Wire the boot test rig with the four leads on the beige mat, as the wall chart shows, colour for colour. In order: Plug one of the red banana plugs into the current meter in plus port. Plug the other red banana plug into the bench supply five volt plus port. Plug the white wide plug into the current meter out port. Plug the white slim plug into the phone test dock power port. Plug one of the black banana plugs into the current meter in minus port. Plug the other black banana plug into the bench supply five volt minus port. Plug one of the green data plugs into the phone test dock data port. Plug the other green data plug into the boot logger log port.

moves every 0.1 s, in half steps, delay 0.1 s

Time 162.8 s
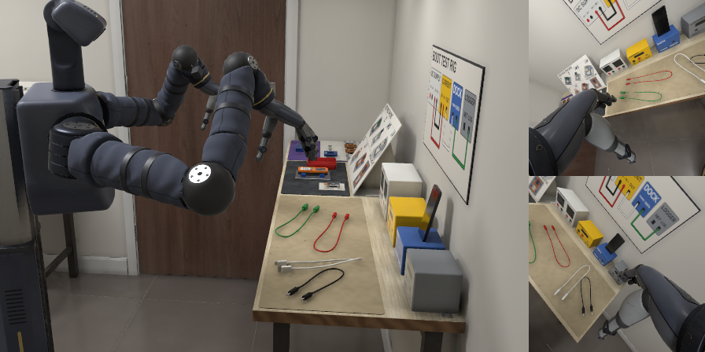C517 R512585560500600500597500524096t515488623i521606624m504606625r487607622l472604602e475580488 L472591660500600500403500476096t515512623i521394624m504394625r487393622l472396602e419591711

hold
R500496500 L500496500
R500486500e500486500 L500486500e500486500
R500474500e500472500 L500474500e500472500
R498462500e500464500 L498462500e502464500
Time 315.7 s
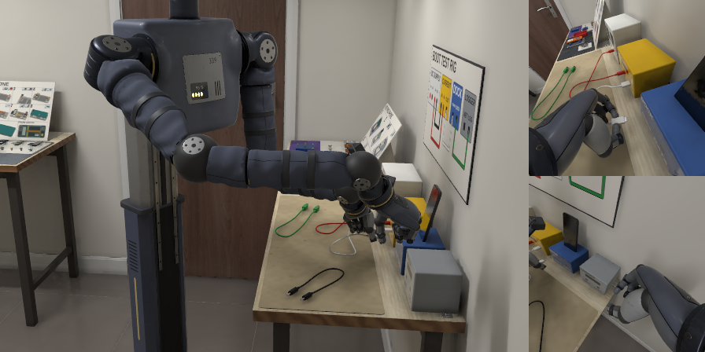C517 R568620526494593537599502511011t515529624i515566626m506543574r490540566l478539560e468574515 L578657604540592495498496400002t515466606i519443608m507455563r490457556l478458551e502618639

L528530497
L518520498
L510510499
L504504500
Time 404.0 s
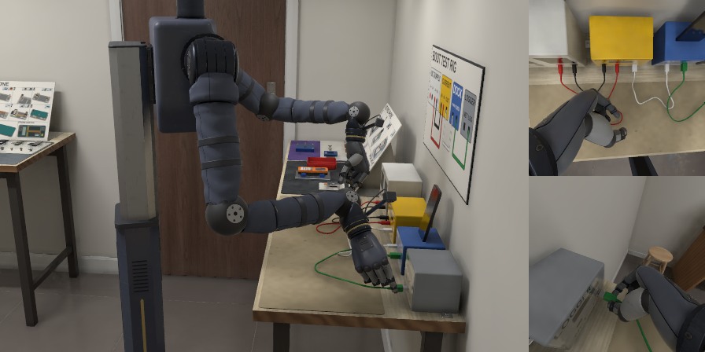C517 R576659545547588495495497400002t517534624i517558625m507545563r490543556l478541551e481613540 L562632649441561447437424484011t515472625i515435626m507457574r490460566l478461559e505586711

R512500499t501521492
R508498499
R506498499
R506500501 L500500502
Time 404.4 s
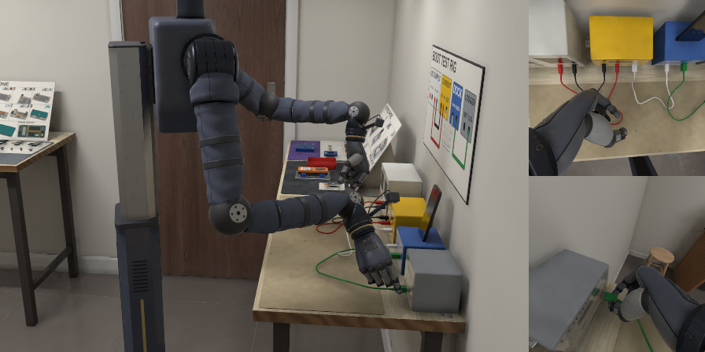C517 R578659544548588494495496400002t516534624i517558625m507545563r490543556l478541551e483613540 L562632649441561447437424484011t515472625i515435626m507457574r490460566l478461559e505586711

hold
hold
hold
R508498501t504527489i505473487
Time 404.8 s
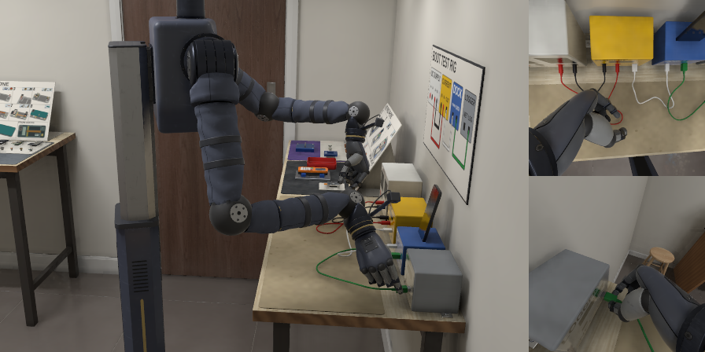C517 R578659544548588494495496400002t515534624i517558625m507545563r490543556l478541551e483613541 L562632649441561447437424484011t515472625i515435626m507457574r490460566l478461559e505586711

R514498501t504528488i505471486
R518500500
R520500500
R522500502
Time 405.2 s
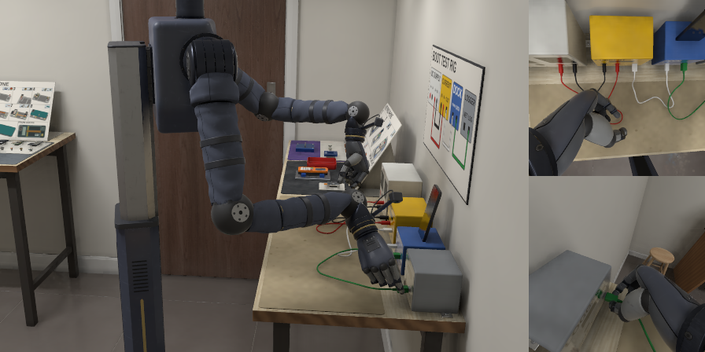C517 R579659544547588494495496400001t513535623i516558625m507545563r490543556l478541551e484613541 L562632649441561447437424484011t515472625i515435626m507457574r490460566l478461559e505586711

R524500502
R524500502t506527488i506470485
hold
hold
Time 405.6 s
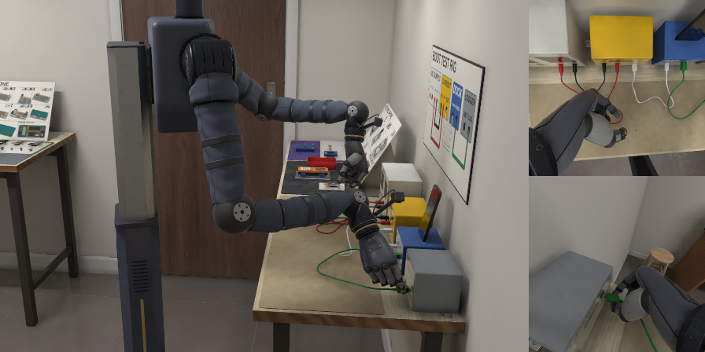C517 R580659544547588494495496400001t511536623i516559626m507545563r490543556l478541551e485613542 L562632649441561447437424484011t515472625i515435626m507457574r490460566l478461559e505586711

hold
R518500502
R517500504
R517498506
hold
R519498506
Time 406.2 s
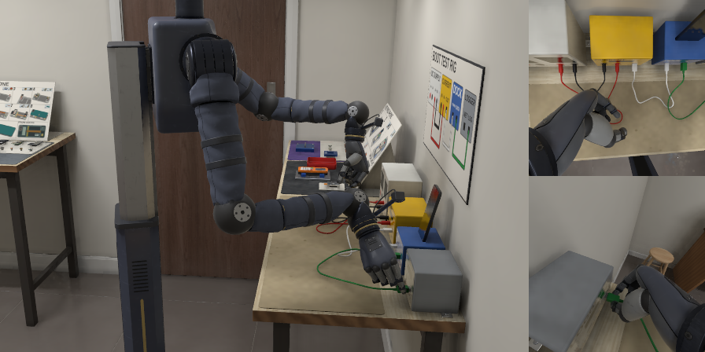C517 R580659544547588494495496400001t511536623i516559626m507545563r490543556l478541551e485613542 L562632649441561447437424483011t515472625i515435626m507457574r490460566l478461559e505586711

R519500504
R517500504
R514500503 L504502500
hold
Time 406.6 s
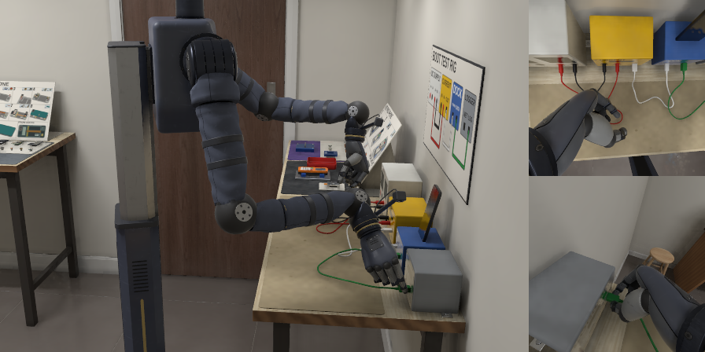C517 R581658544547588494495496400001t511536623i516559626m507545563r490543556l478541551e486613542 L562632649441561447437424484011t515472625i515435626m507457574r490460566l478461559e505586711

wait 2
R510500503t505523491i505472487e503498494
R504500504t505520492i505475489e499498492
R500500504t505519493i504477490
R496500504t504517494i504478491
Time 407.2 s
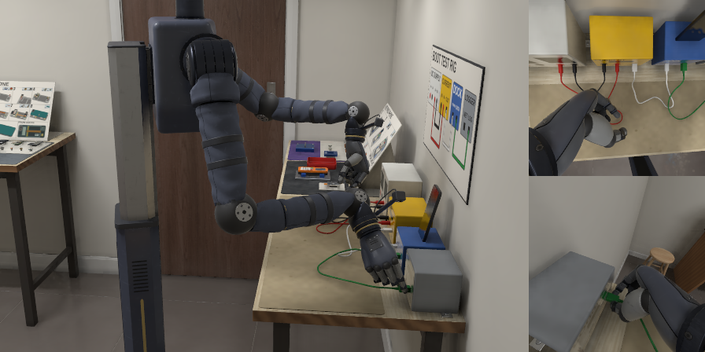C517 R581658544547588494495496400001t512536623i516559626m507545563r490543556l478541551e486613541 L562632649441561447437424483011t515472625i515435626m507457574r490460566l478461559e505586711

R496500504t503516494i503479491
Rt501516495i500479492
Rt501515495i502480492
hold
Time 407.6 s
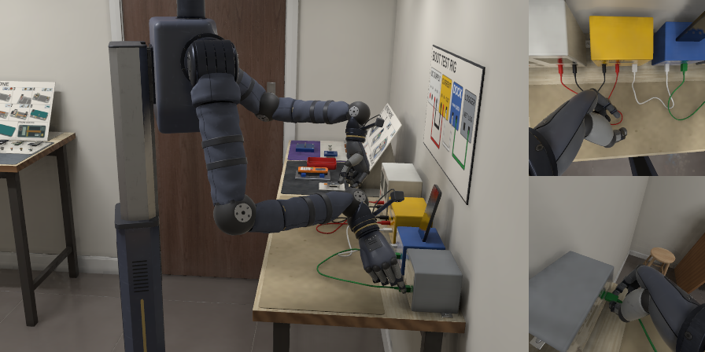C517 R581659545548588494495496400002t514535623i515559626m507545563r490543556l478541551e485613541 L563632649441561447437424483011t515472625i515435626m507457574r490460566l478461559e505586711

Rt501512496i503485495 L498500500
Rt500504499i500495499
Rt499499500i499501500
Rt500498500i499502500
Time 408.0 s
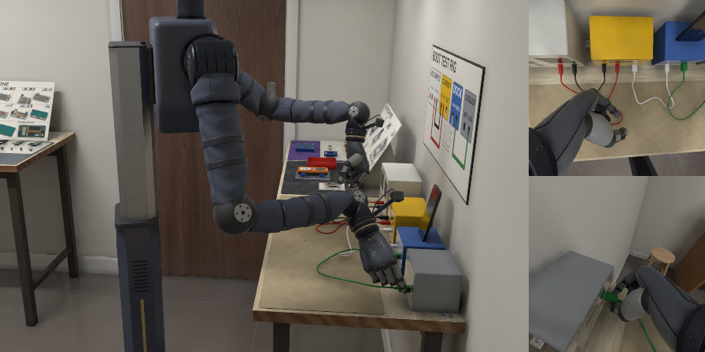C517 R580659545548588494495496400003t514535624i517560626m507545563r490543556l478541551e485613541 L562632649441561447437424483011t515472625i515435626m507457574r490460566l478461559e505586711

Rt500496500i499502499 L500500500
Rt500495500i499503499
Ri499505499m500498503r500500503l500499501
Rt501497500i499504499m500497505r500499504l501498505
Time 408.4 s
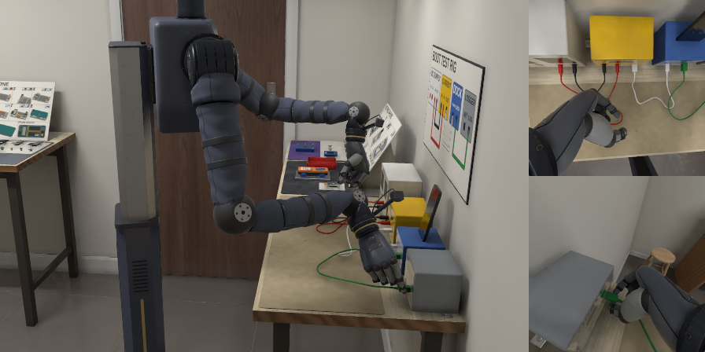C517 R580659545548588495495496400008t514531624i515563626m507545563r490543556l478541551e485613541 L562632649441561447437424483011t515472625i515435626m507457574r490460566l478461559e505586711

Ri500501500m500499507r500498507l500499504
Rr500499504l500499503
Rm500500504r500501504l500500502
R500498500m499500502r500500502 L500498504504502496500
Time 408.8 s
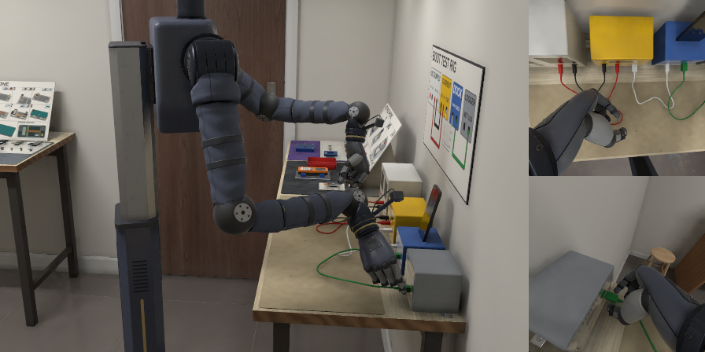C517 R580659545548588495495496400011t515528624i515567625m507543570r490541562l478540555e485613541 L562632649441561447437424484011t515472625i515435626m507457574r490460566l478461559e505586711

R500494500m499500502r500500502l501500502 L499496510507504491500
R498484500m500500502 L500490524514510480500
R494472501m500500502r500500502l500500502 L500486536523516470500
R482458502m500501502r500499501l500500502 L499482548530522459500
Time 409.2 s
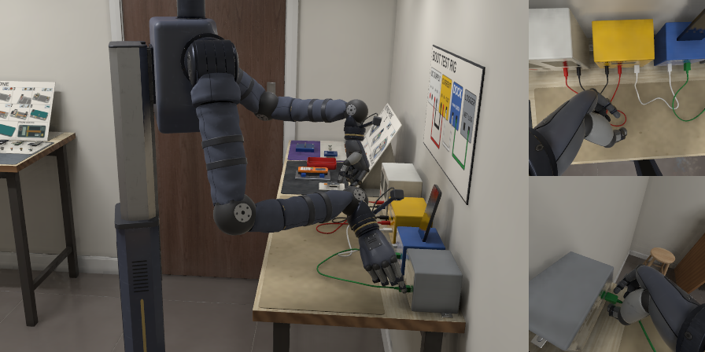C517 R580657545548588495495496400011t515528624i515566626m506543572r490541564l479539557e485613541 L563632652444568453431430482011t515472625i515435626m507457574r490460566l478461559e504586714

R469448507500498500500r500499501 L497480555531524453500
R454442523500494500500e470494479 L496480557529524451500
R444440538500488500500e466494479 L494484555525524449500
R440442558500480500500e464496484 L494486557523526447500
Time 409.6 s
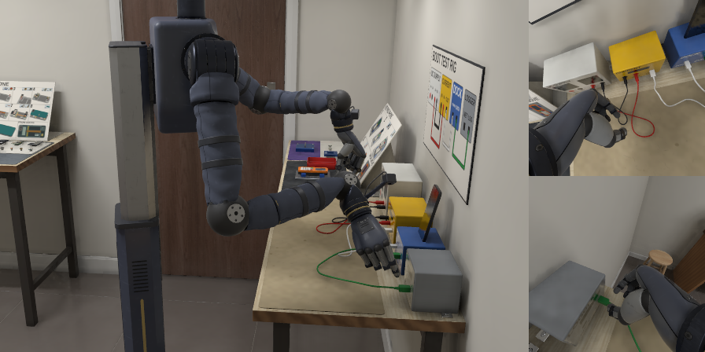C517 R574647547548588496498497400012t515528624i515566626m506543574r490540566l478539559e481612538 L563629664465591479409461483011t515472625i515435626m507457574r490460566l478461559e498583725

R441446570500474500500e469498491 L492486557519524446500
R447452572500474500500e475498494 L493488553515522450500
R456460563500478500500e484500500 L494490545512518459500
R472474541500486500500e492500501 L497494528507514473500
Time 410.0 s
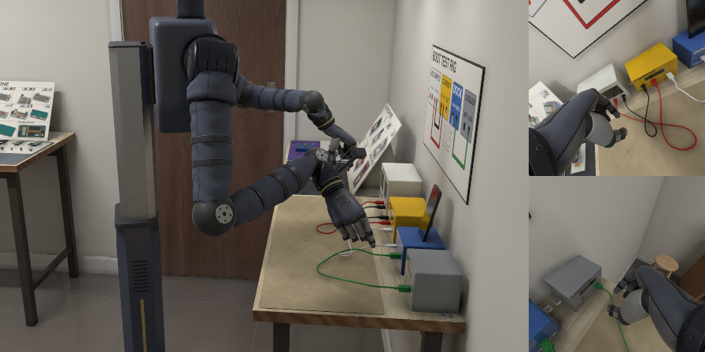C517 R562635561548588504514496401012t515528624i515566626m506543574r490540566l478539559e474611535 L563626677500600496400500497011t515472625i515435626m507457574r490460566l478461559e484581738

R486488522500492500500 L497498514503508486500
hold
L500500500500500498500
R500500500
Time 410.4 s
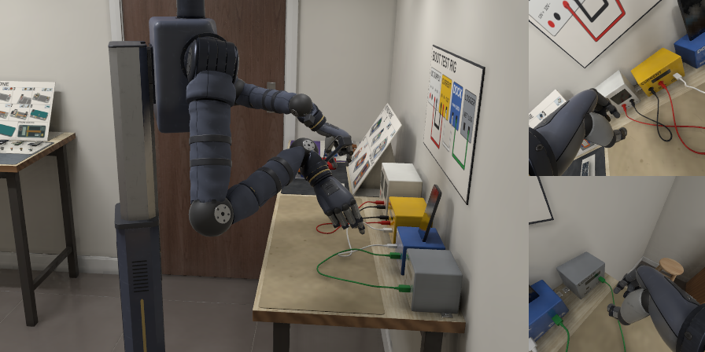C517 R557631567548588507521496402012t515528624i515566626m506543574r490540566l478539559e473611535 L563625681514599499401514504011t515472625i515435626m507457574r490460566l478461559e478579743

hold
hold
hold
hold
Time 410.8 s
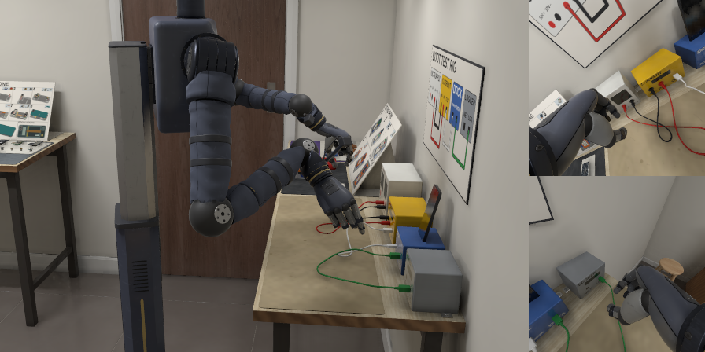C517 R557631567548588507521496402012t515528624i515566626m506543574r490540566l478539559e473611535 L563625681514599499401514504011t515472625i515435626m507457574r490460566l478461559e478580743

hold
hold
hold
hold
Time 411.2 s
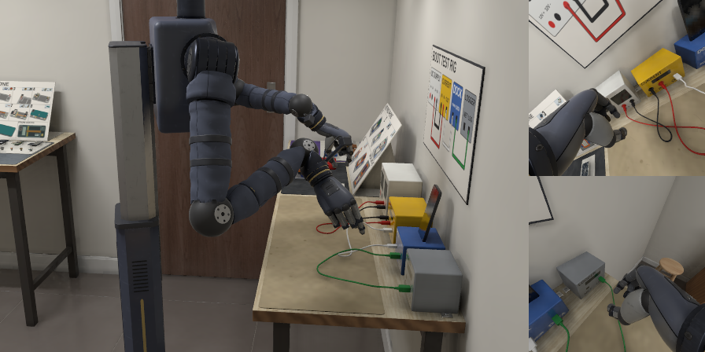C517 R557631567548588507521496402012t515528624i515566626m506543574r490540566l478539559e473611535 L563625681514599499401514504011t515472625i515435626m507457574r490460566l478461559e478580743

hold
hold
hold
hold
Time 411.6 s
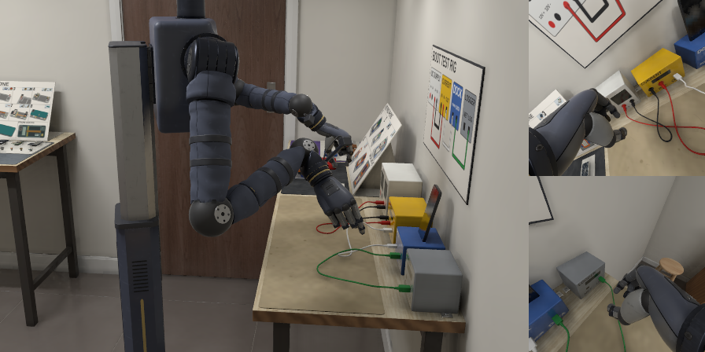C517 R557631567548588507521496402012t515528624i515566626m506543574r490540566l478539559e473611535 L563625681514599499401514504011t515472625i515435626m507457574r490460566l478461559e478580743

done
